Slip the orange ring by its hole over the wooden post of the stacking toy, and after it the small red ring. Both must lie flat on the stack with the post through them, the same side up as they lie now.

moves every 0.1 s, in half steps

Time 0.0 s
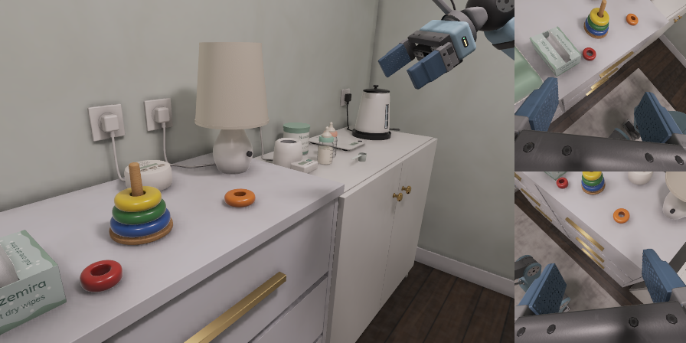C520 R561508408420559496487489599094e682534397 L442507297506557582599488501094e460550190

hold
R494504501500502500500
R483512504499504497500
R466524509496508495500
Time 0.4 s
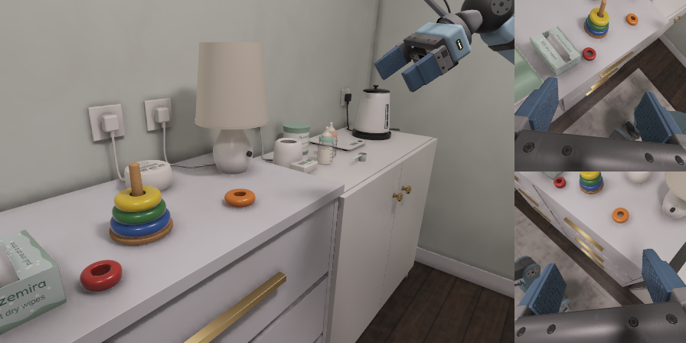C520 R558510408420561497489490599094e681534398 L442507297506557582599488501094e460550190

R445536515495514492500
R429546518497518491500e438514534
R420554520495522490496e416534527
R416556520495522490500e404544519
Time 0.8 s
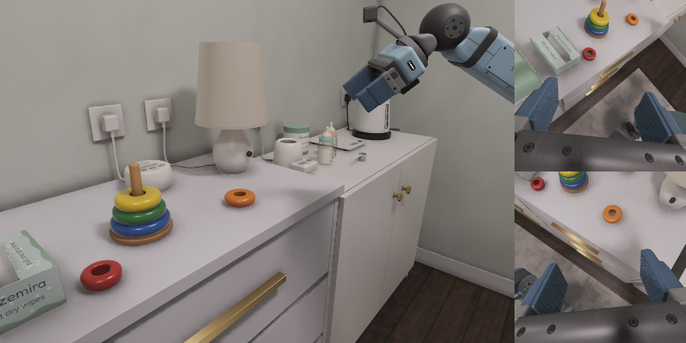C520 R542521413425566506503494600090e668537405 L442507297506557582599488501094e460550190

R416558520495522490500
R416558520495522490500
R417558518495522490500
R416558520493524488500
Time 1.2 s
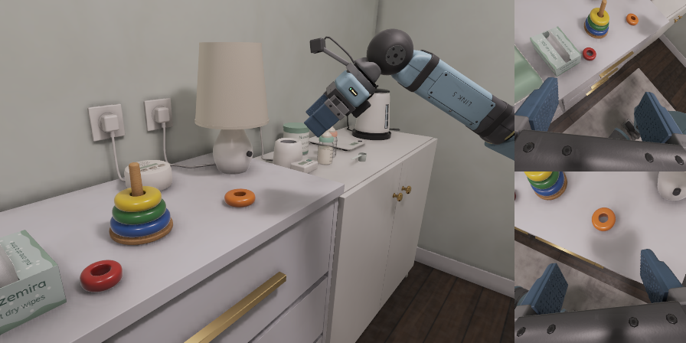C520 R524534417433573515519498598090e646546406 L442507297506557582599488501094e460550190

R416560520493524488497
R419562519495522490500
R420562520495522490497
R422564519495522490500
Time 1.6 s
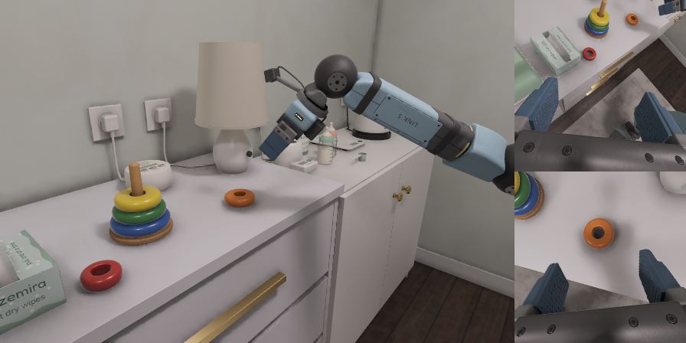C520 R506548422443579522536500593087e626552404 L442507297506557582599488501094e460550190

R422566519495522490500
R429566518495522490500
R439564518494520491500e429514474
R458554514495516492500
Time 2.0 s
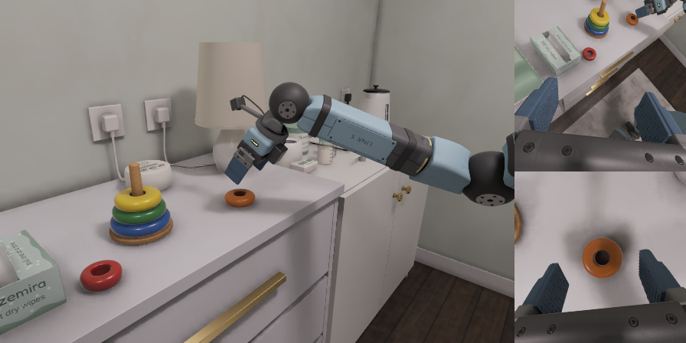C520 R491562425453584526549500587087e608554399 L441508297506557582599488501094e460550190

R477538507498510496500e475500494
R491520503498506499500e494492506
R499508502
R500502500
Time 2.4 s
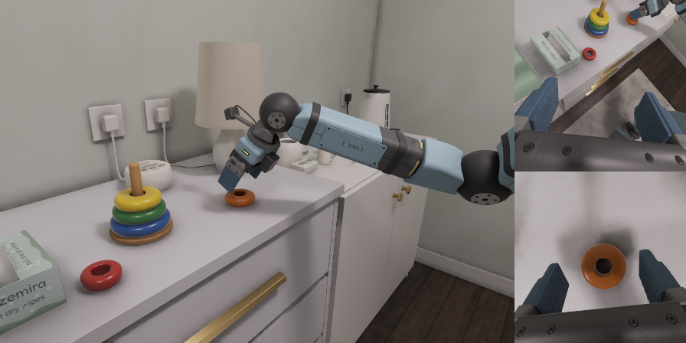C520 R489566426455585528553500585087e605554399 L442507297506557582599488501094e460550190

hold
hold
R497506501
R492516505
R491526506
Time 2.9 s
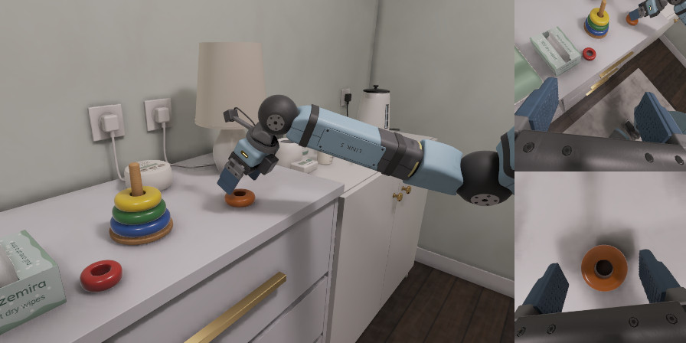C520 R488568427455585528553500585087e605554399 L442507297506557582599488501094e460550190

R492534505
R496536502
R499528502500500500477
R500518500
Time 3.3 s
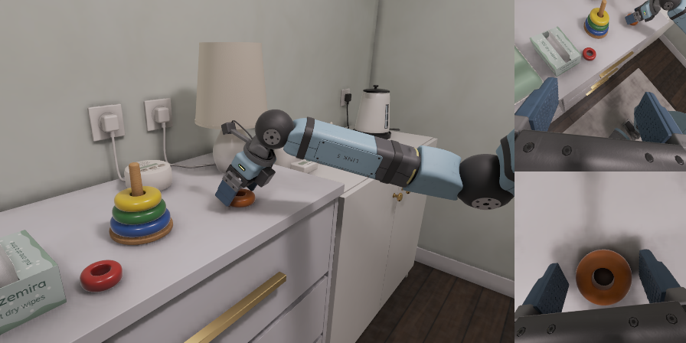C520 R487575427455585527553501585084e605555397 L442507297506557582599488501094e460550190

R500510500
hold
hold
R500504500500500500494
R500492500
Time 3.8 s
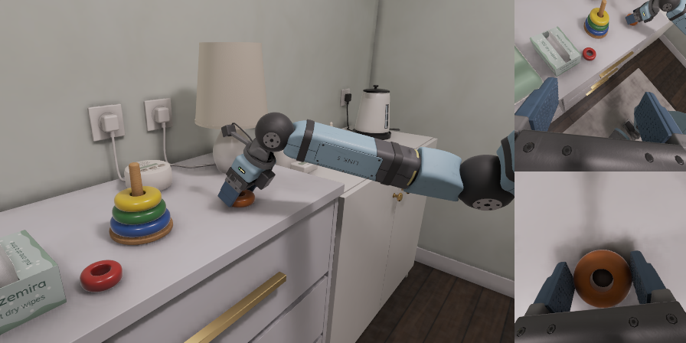C520 R487575427455585528553500585069e605555397 L442507297506557582599488501094e460550190

R500476500
R498446499
R498422496500498500500
R489406491500496500500
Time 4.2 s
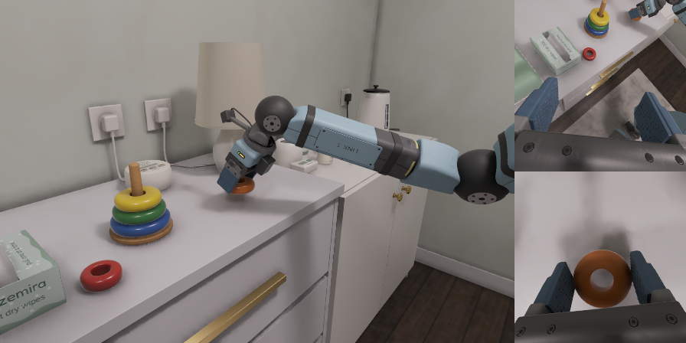C520 R487565427455585528552500585069e603553400 L442507297506557582599488501094e460550190

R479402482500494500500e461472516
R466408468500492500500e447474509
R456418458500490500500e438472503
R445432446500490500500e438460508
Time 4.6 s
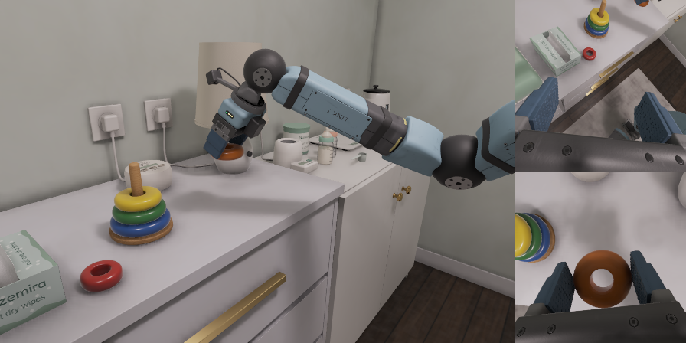C520 R480544420453585525547500588069e593546402 L442507297506557582599488501094e460550190

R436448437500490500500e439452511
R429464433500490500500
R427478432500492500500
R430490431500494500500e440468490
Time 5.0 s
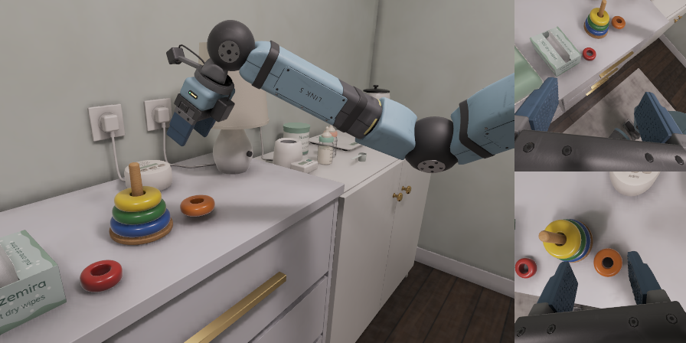C520 R465536406452585522541500591063e578538401 L442507297506557582599488501094e460550190

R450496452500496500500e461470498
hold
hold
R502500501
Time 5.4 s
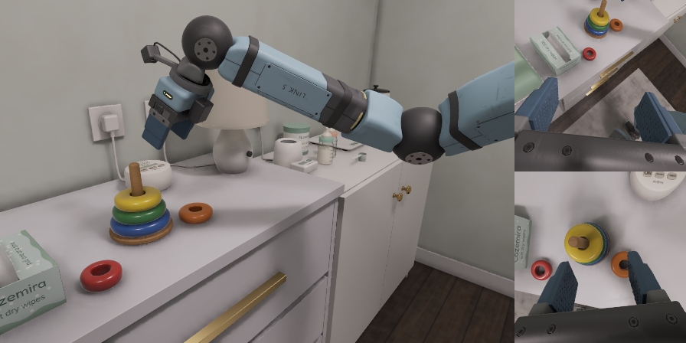C520 R458535399452585521539500592063e572534401 L442507297506557582599488501094e460550190

hold
R500500500500500500505
R503508502500496500500
R506518506500490500513
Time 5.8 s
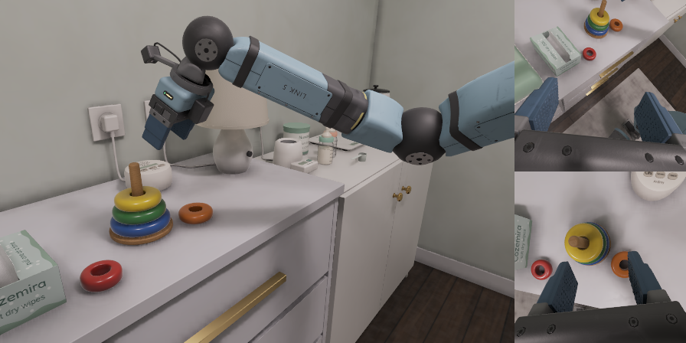C520 R459536399451585520538500592068e573535401 L441507297506557582599488501094e460550190

R509532508500480500500
R514548511500470500508
R516558515500464500500
R516558515499462502504
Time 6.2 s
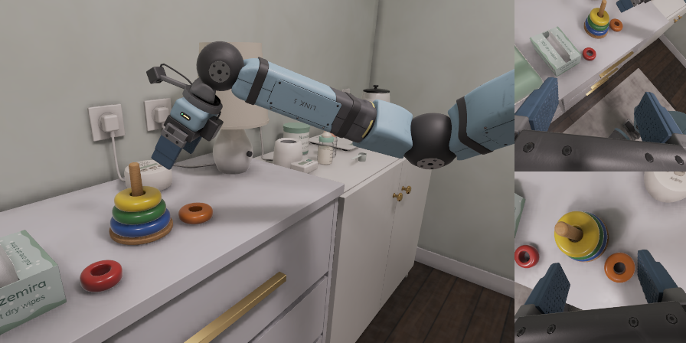C520 R461546402448585510518499598084e580538403 L442507297506557582599488501094e460550190

R517558514499462502500
R517560514500462500500
R516558512500464500500
R516556512500466500500
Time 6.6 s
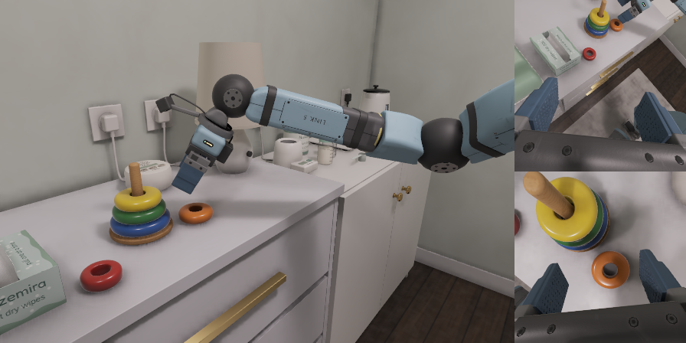C520 R465559405447585494489500599088e587540405 L442507297506557582599488501094e460550190

R513544509500474500500
R507528504500482500500
R503514502500490500500
hold
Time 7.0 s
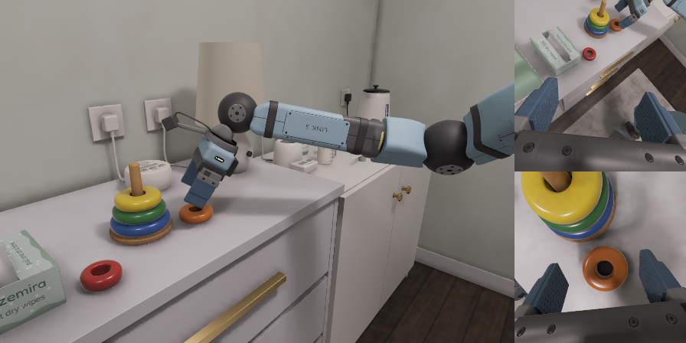C520 R467566406449585486474500597088e589541405 L442507297506557582599488501094e460550190

hold
hold
R496510500
R491522499
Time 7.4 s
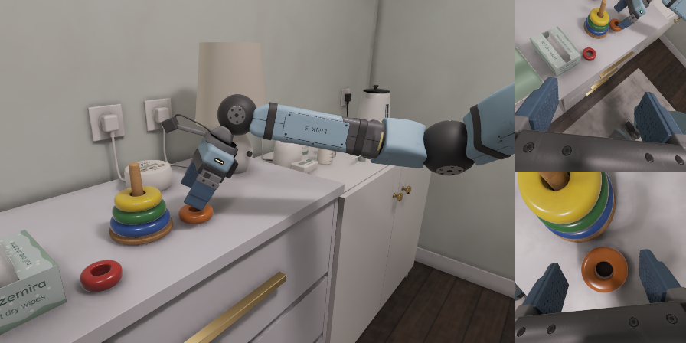C520 R466567406449585486474500597088e589541405 L442507297506557582599488501094e460550190

R492532497e494514484
R497538498
R498534499
R499522502500500500477
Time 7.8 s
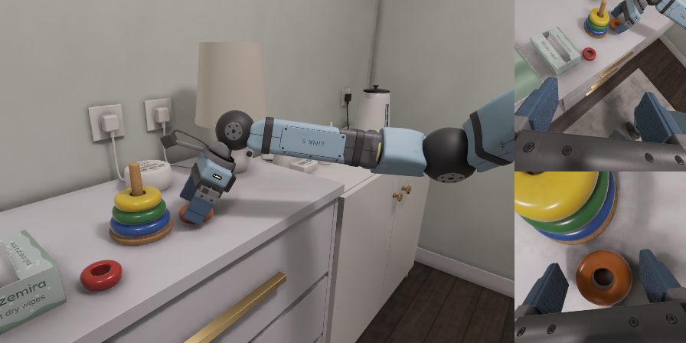C520 R465574406449585486474500597088e588544402 L442507297506557582599488501094e460550190

R500514500
hold
R500502500
hold
hold
R500502500500500500496
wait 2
